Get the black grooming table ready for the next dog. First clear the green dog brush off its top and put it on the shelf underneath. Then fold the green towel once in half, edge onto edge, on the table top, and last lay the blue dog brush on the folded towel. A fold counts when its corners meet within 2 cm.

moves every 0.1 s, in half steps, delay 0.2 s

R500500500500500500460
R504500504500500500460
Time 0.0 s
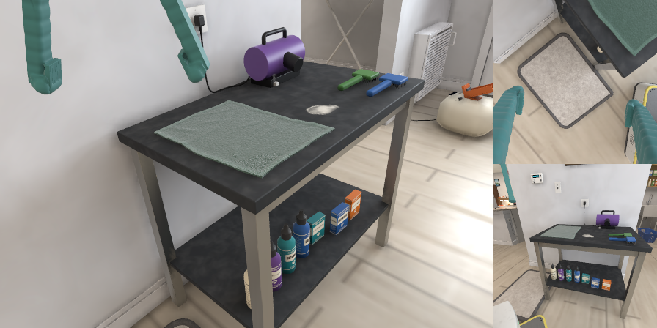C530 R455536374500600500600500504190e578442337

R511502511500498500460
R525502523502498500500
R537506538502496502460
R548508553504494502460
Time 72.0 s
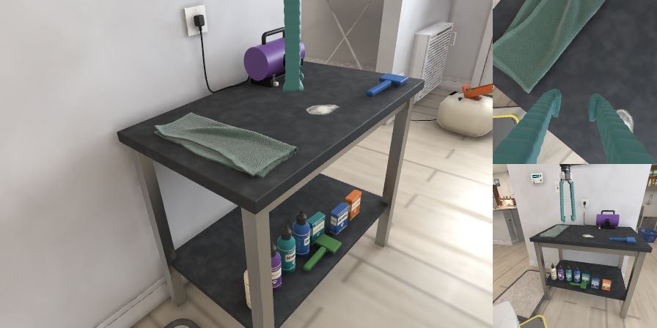C530 R524570466502600501517499599055e604440368

R416494433498526502500
R416492433498526502500
R424494438496522504500
R437496447496518504500
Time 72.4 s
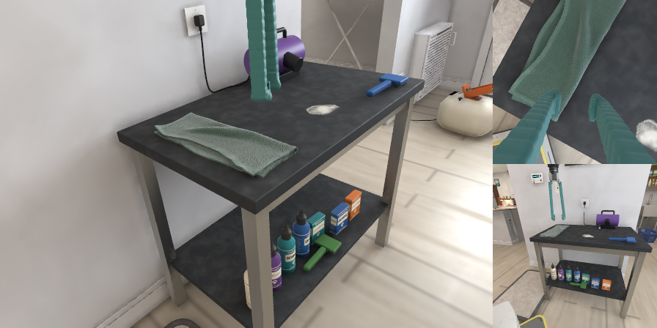C530 R506568451502600502535498594055e597440363

R456498465496514502500
R471498477498508502500
R487498489498504502500
hold
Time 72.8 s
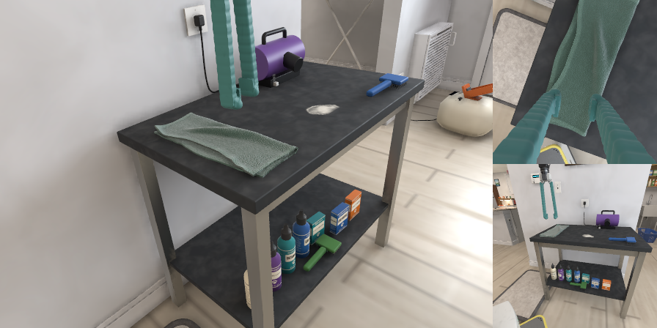C530 R492567440501600501548498588055e591441361

hold
R502500502
hold
hold
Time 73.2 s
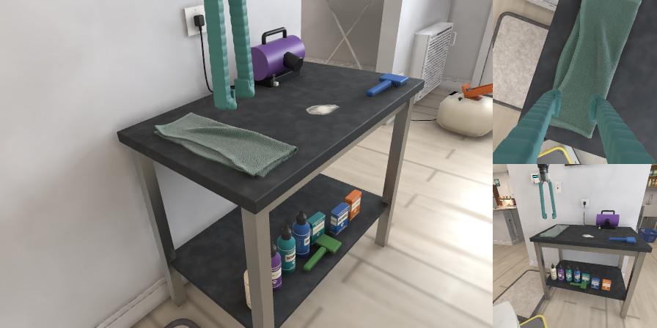C530 R491567439501600501550499587055e591441360

R503506492500496500479
R504512483500490500500
R508524469500482500500
R511534458500474500500
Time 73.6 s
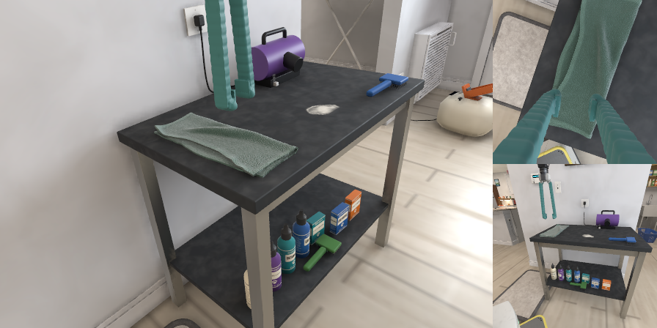C530 R491568438501600500549499587055e591441360

R514544448500468502500
R517548442498464502500
R519548437498464500500
R515550440498464500500
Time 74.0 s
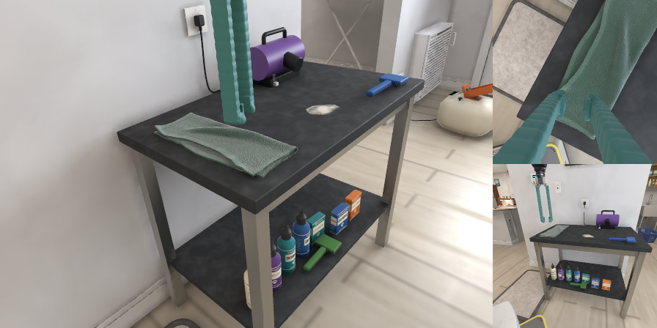C530 R493575430500600501532499595034e594439355

R516548444498466500500
R515546452498470500500
R510546465498480500500
R506544479498488500500
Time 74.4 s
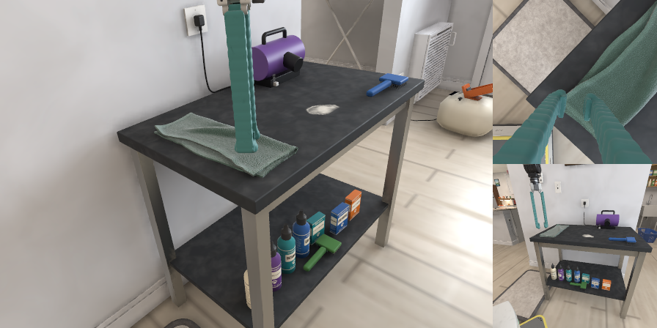C530 R497586417500600501506499600034e598437350

R503538492498494500500
R500530498
R500520500
R500514500
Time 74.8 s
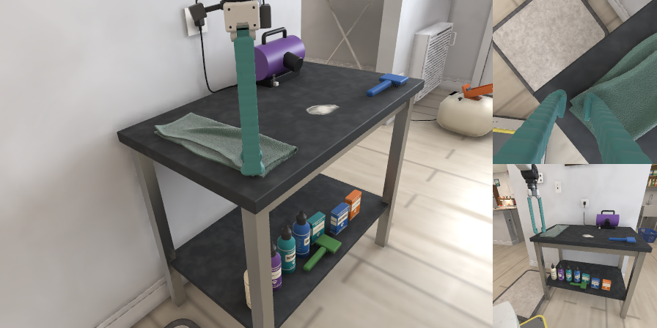C530 R498595412500600500495500600034e597437349

hold
hold
hold
hold
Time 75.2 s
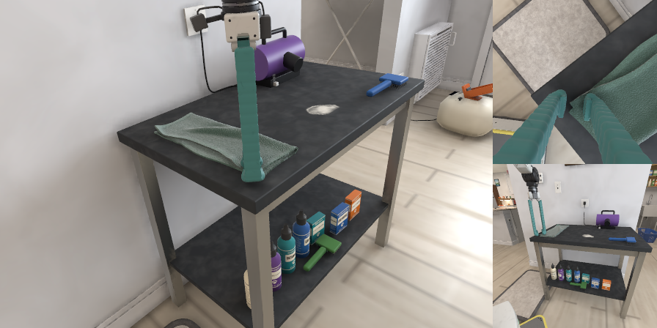C530 R498598412500600500495500600034e596437350

R502500500500500500466
hold
hold
R500500500
hold
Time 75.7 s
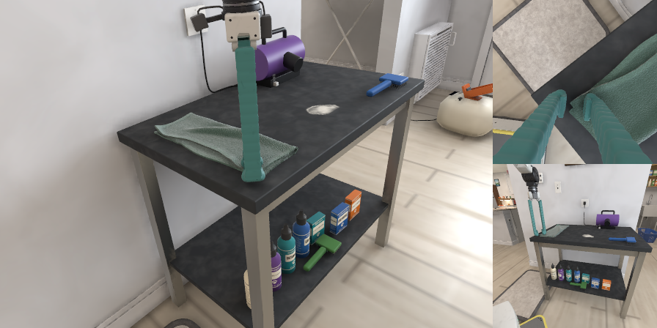C530 R498598412500600500495500600034e596437350

hold
hold
hold
hold
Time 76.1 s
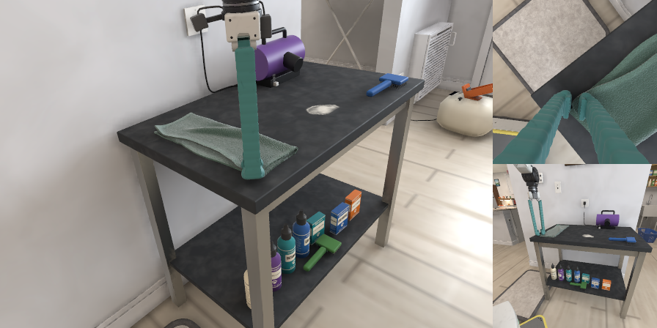C530 R498598412500600500495500600010e596437350

hold
hold
hold
hold
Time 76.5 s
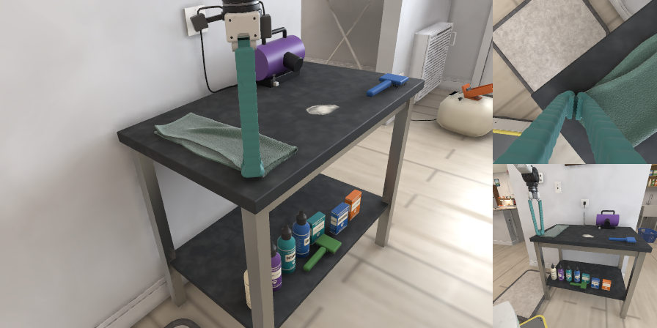C530 R498598412500600500495500600000e596437350

hold
R500502500
R500504500
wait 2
R502502498
R508502497
R511502495
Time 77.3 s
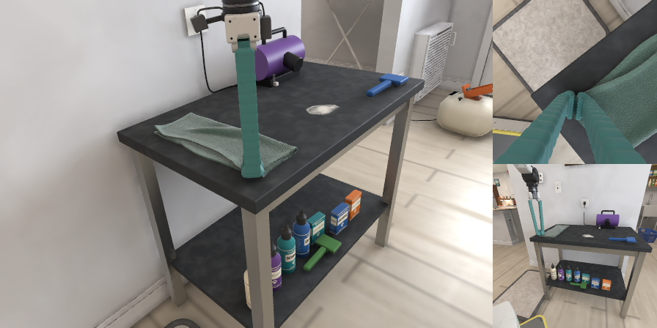C530 R498599412500600500495500600000e596437350

R511500495
R512502497
R512502497
R510502497
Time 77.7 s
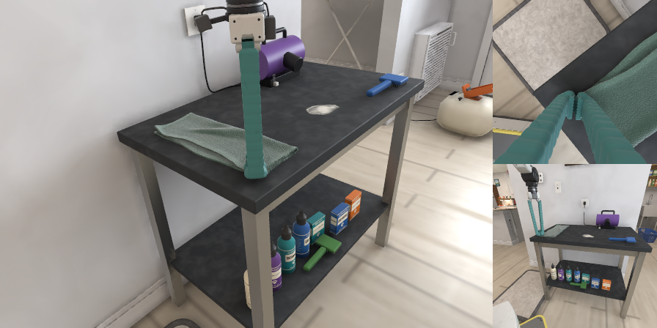C530 R500599411499600500495500600000e597437349

hold
hold
hold
R502492500
R500482500500500500536
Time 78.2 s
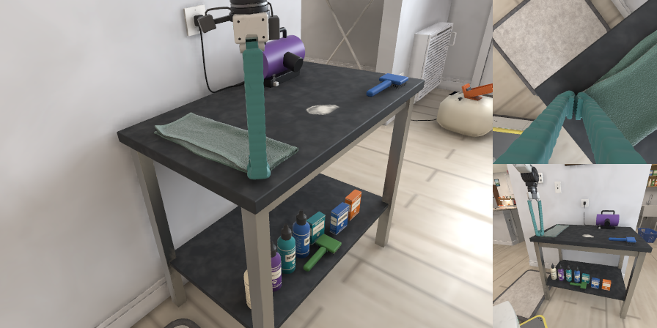C530 R501599411500600500495500600000e599436348

R498468504500502500500
R493460509500506500500
R478460523500516500500
R466470534500524500500
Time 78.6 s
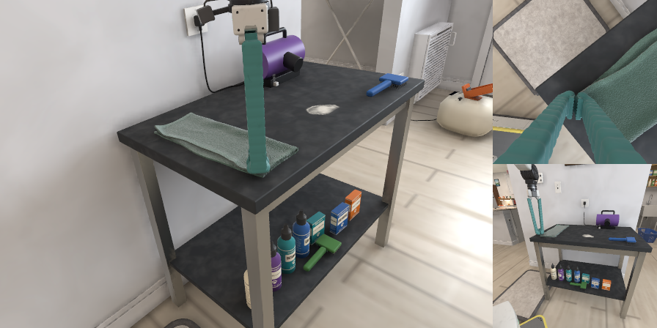C530 R501594411500600500496500600000e600436347

R455480546500530498500
R450484552500534500500
R446488555500538500500
R448488554500538500500
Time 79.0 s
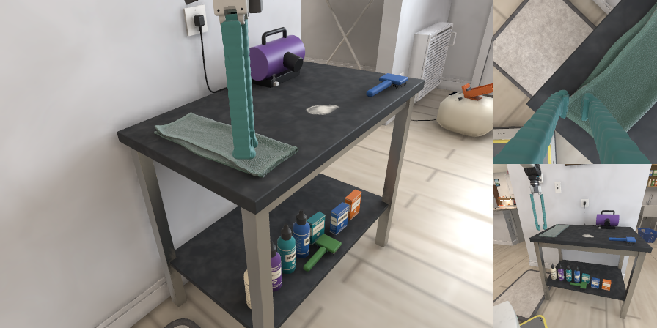C530 R493588419500600500515500599028e595438351

R448488552502536500500
R448486554502536502500
R446486553502536502500
R448488554502538502500
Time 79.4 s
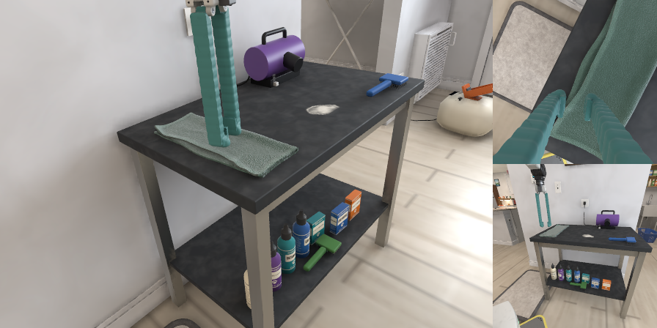C530 R482585430501600499541500591036e584444360

R448490554502538502500
R450494554502536502500
R450502552500536502500
R450508552500536502500
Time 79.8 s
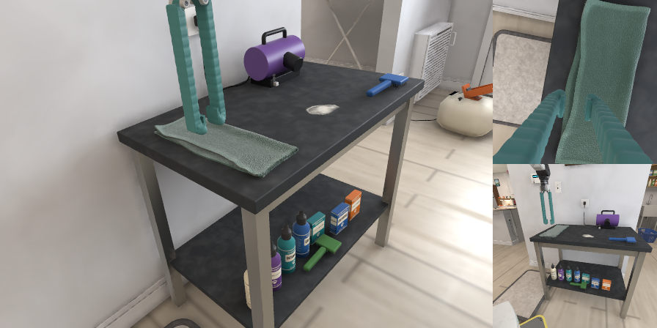C530 R471582442501600499565500576036e574450368

R450514554502536502500
R448516554502536502500
R450514554502536500500
R452516554502536500500
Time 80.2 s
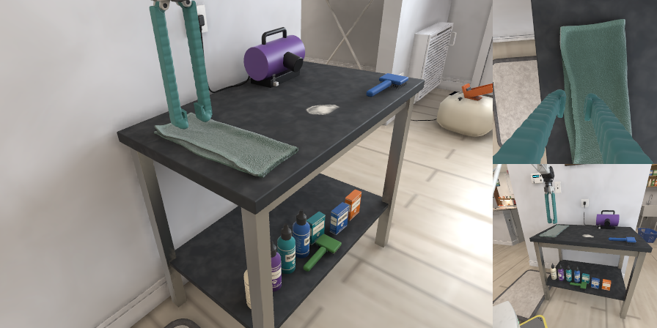C530 R460584453501600499583500556036e563460378

R452516552502538502500
R450514554502538502500
R450514554502536502500
R452518552502534502500
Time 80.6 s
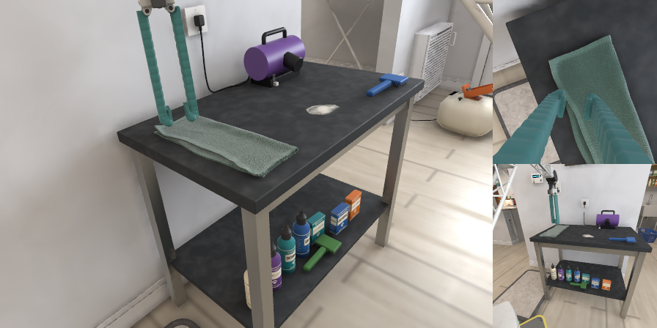C530 R450587463501600499594499535036e552471388

R461518543502528502500
R469522532502522502500
R480522516502512502500
R489526505500504502500
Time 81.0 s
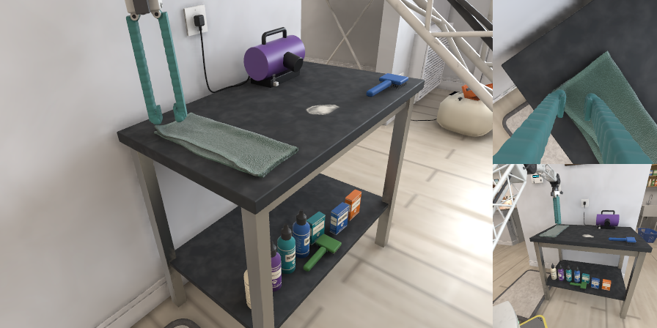C530 R440591475501600499600499509036e542485397

R494526501
R496526500
R496520498
R498514500
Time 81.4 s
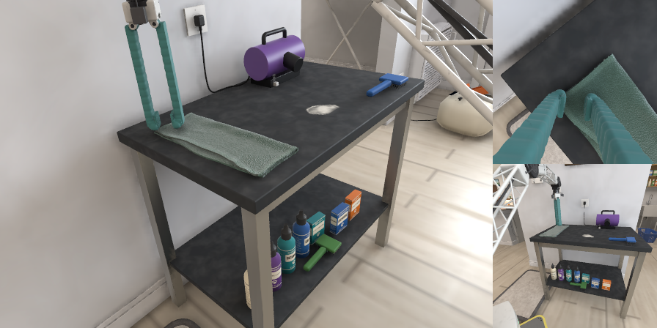C530 R437597476501600499600499505036e539489399

hold
hold
hold
R498506500
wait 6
R500496500
R500490500500500500519
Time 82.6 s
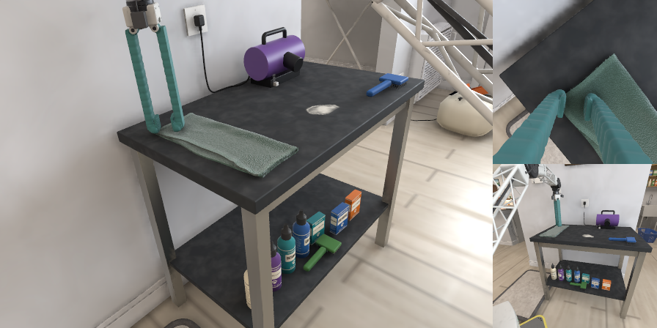C530 R437599476501600500600500505036e539489399

R504476502
R512462501500498500500
R531448504500492502500
R549446506500486502500
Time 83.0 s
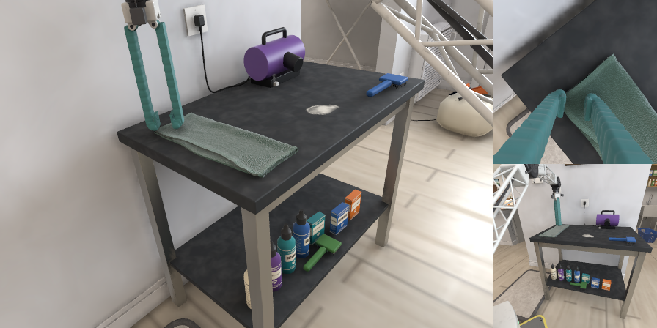C530 R437596476501600500600499505036e539489399

R572444510500482500500
R584448512500480500500
R586452512500478500500
R576458509500480500500
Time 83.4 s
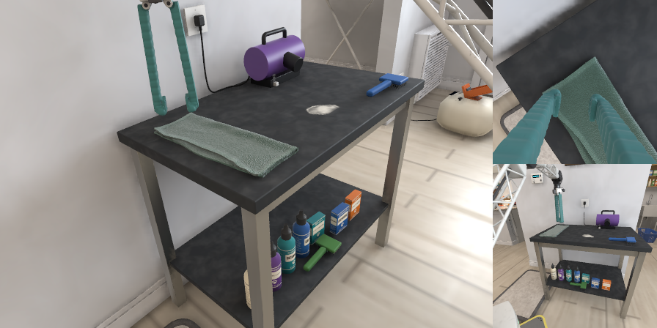C530 R449585478500600500599500516055e547480397

R555472508502486498500
R535482506502492498500
R516492502500496498500
hold
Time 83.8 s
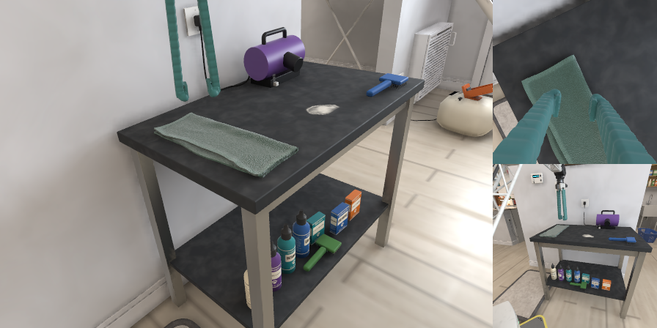C530 R463577480498600501596501528055e560470394

R500500500
R500498500500500498500
hold
R500500500
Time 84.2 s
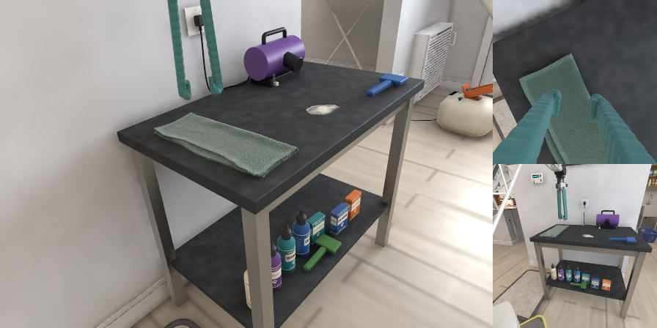C530 R464576480499600500596501529055e561469394

R502500500
R510500503500496500500
R525498509500490500500
R546498519500482500500
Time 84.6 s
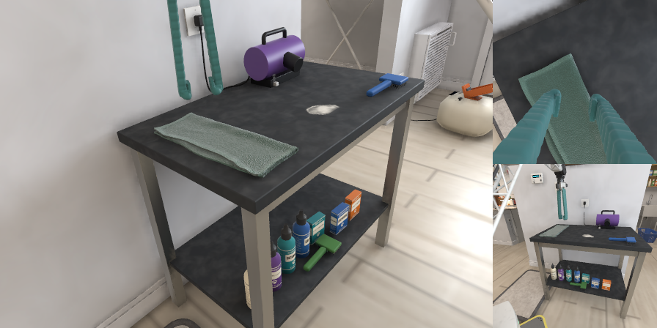C530 R465576480500600500596500529055e561469394

R565498525500474500500
R582496531500468500500
R593496533500464500500
R597496535500462500500
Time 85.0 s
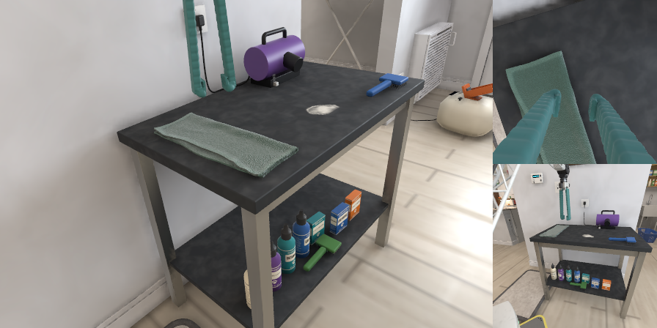C530 R475576484499600500590501544055e566466394

R599496535502462498500
R597498535502462498500
R595496535502462498500
R597496537502462498500
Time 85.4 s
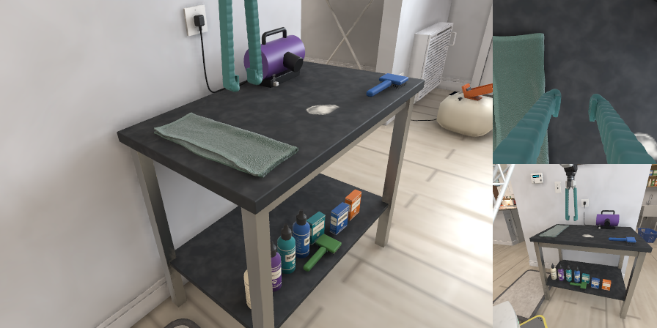C530 R496576492499600500574501567055e579460395

R597496535502462496500
R597496535502462496500
R595498535500462498500
R597496537500462498500
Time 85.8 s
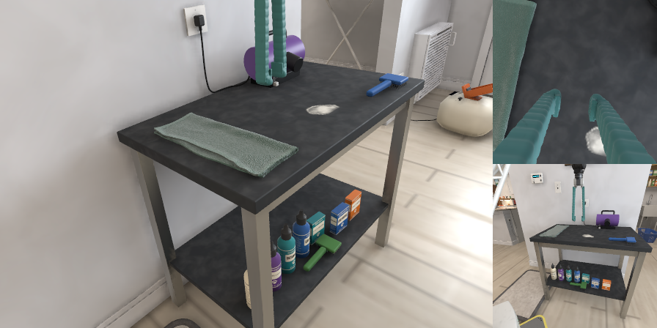C530 R516575500499600500552501585055e590455395

R597500537502462498500
R595498535502462496500
R597496535502462496500
R595498535502462498500
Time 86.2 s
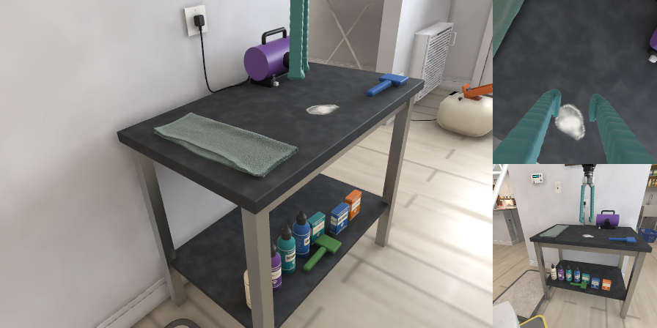C530 R534575507498600499530501595055e600453397

R597496535502462498500
R597496535502462498500
R597498535502462496500
R597496535502464496500
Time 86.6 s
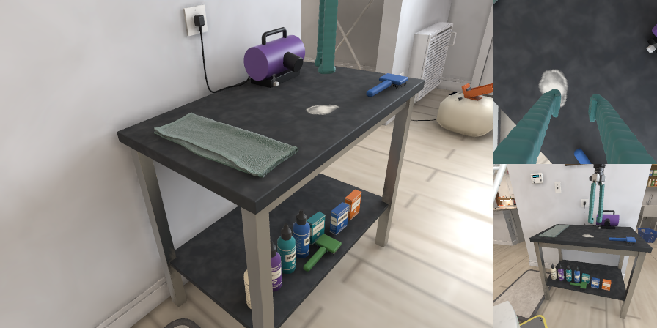C530 R555574514499600500502500600055e609451399

R595498535502464498500
R595498535502462498500
R595498535502462498500
R595500535502462496500
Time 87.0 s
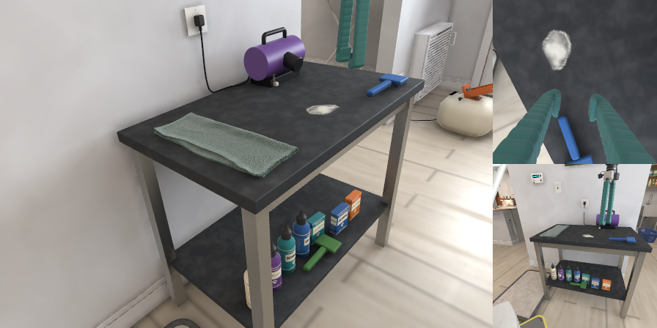C530 R578574523499600500471500596055e618451402

R595498535502462496500
R586498532502466498500
R576498527500470498500
R555498520502478496500
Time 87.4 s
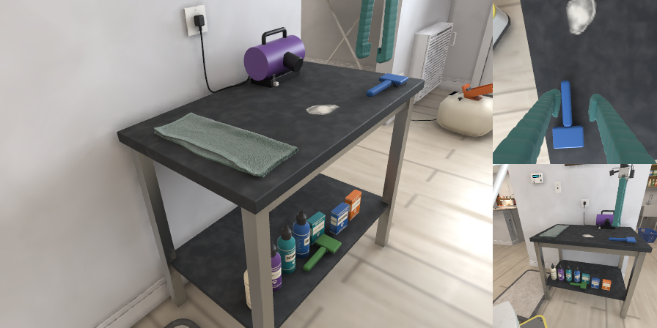C530 R598573531499600500445500584055e626452406

R534500514502486496500
R517498504
hold
hold
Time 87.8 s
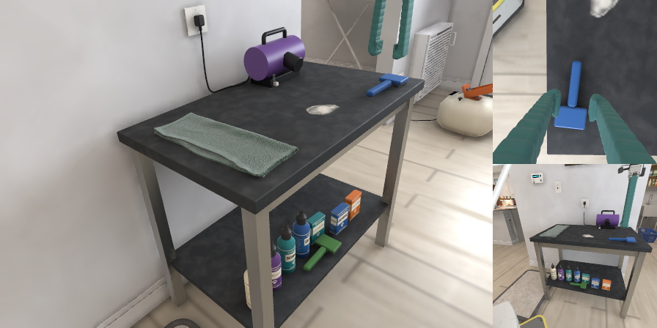C530 R608573534500600500434500575055e630453409

hold
R500510500
R500522500
R502540500
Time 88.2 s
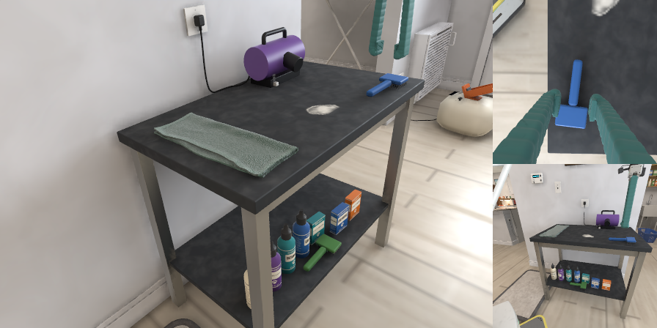C530 R608573535500600500434500575055e630453409

R504552500
R504564498
R504566498
R504558498
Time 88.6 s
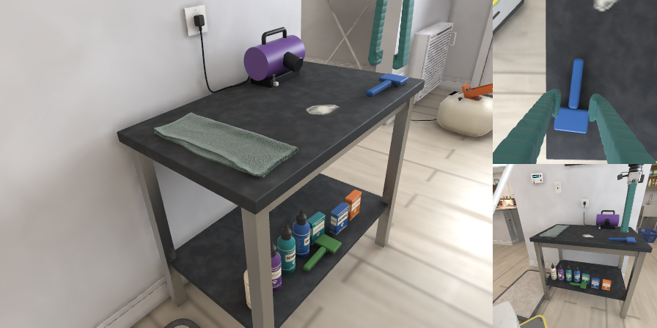C530 R609583535501600500434500575055e630454410

R502548500
R500538500
R500530498
R500520500
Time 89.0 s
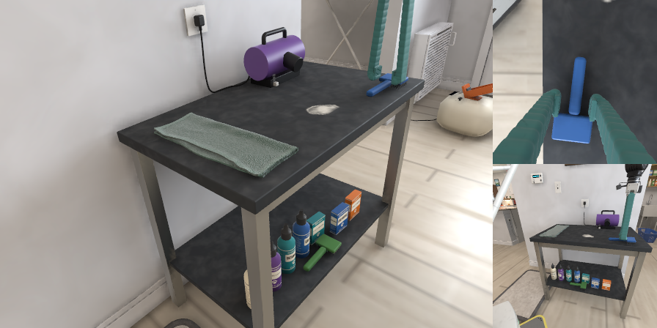C530 R609595534501600500434500575055e630455412

R500512500
hold
hold
R500500500500500500460
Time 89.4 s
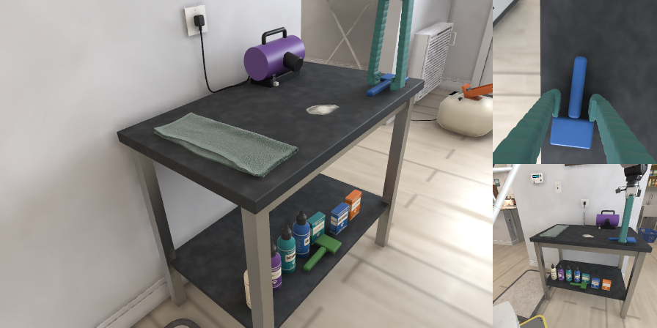C530 R609598534501600500434500575055e630456413

R500500500500500500460
R500500500500500500460
hold
R500500500500500500463
hold
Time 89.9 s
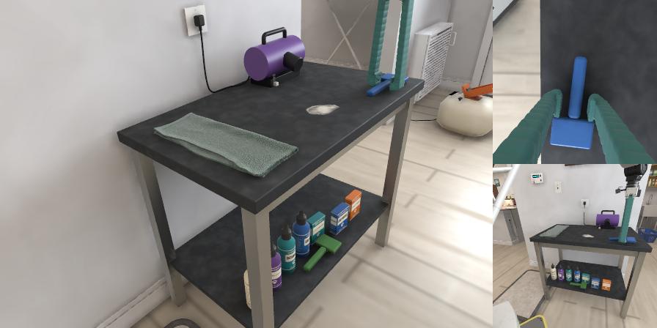C530 R609599534501600500434500575046e630456413

hold
hold
hold
hold
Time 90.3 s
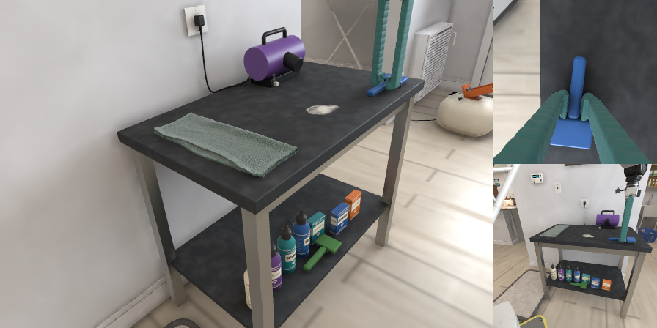C530 R609599534501600500434500575023e630456413

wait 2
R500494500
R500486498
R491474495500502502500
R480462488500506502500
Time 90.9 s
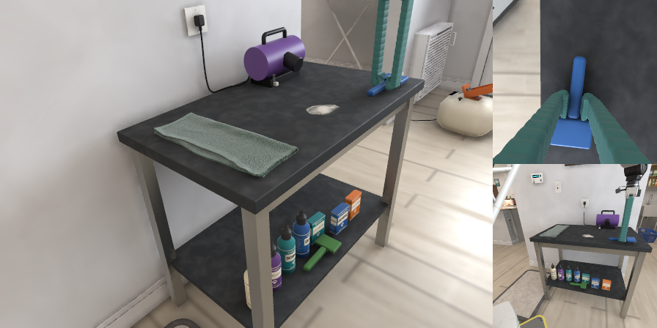C530 R609598534501600500434500575023e630456413

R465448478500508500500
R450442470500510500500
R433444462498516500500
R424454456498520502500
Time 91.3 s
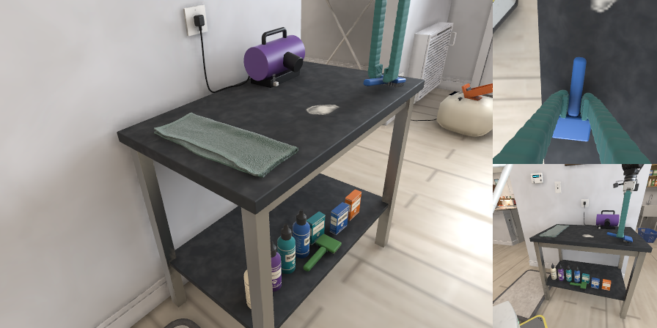C530 R604589531500600501438500578024e629453409

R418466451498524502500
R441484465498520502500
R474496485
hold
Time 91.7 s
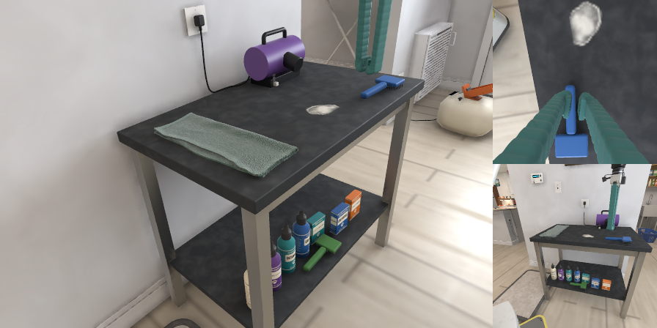C530 R590581522500600501448499586013e623449400

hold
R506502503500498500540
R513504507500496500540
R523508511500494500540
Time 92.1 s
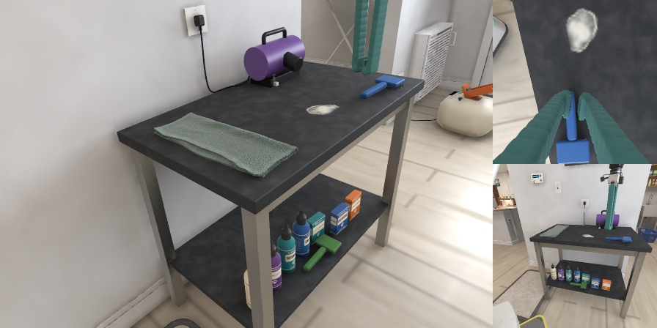C530 R587580521500600500452500588013e622449399

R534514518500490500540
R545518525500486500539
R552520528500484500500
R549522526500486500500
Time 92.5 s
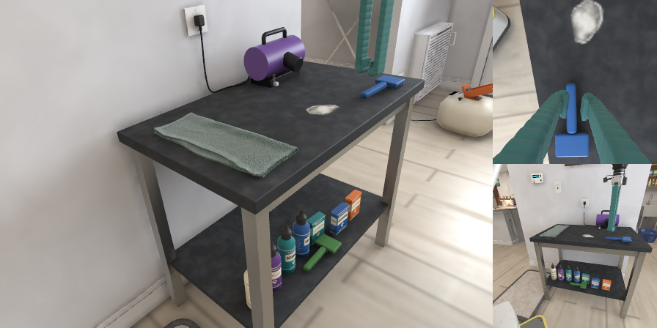C530 R593583524500600500447500585028e624449401

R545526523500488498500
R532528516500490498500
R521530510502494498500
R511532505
